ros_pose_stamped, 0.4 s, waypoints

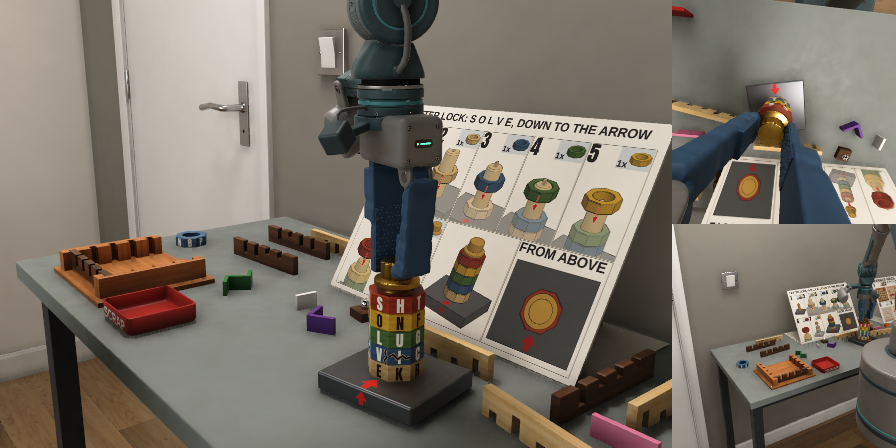R 600 -22 137, 1 0 -100, -26 97 0, 31. Base. Camera 421 -676 340, 18 95 -24, 98 -19 0
pose: {position: {x: 0.5996, y: -0.0223, z: 0.1372}, orientation: {x: -0.131, y: 0.991, z: 0.000, w: 0.005}}
gripper: {position: 0.0309}
base: {forward: 0.0000, left: 0.0000, turn_left: 0.000}

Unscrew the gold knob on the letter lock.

pose: {position: {x: 0.5902, y: -0.0303, z: 0.1380}, orientation: {x: -0.521, y: 0.854, z: -0.001, w: 0.001}}
gripper: {position: 0.0000}
base: {forward: 0.0004, left: 0.0006, turn_left: -0.001}
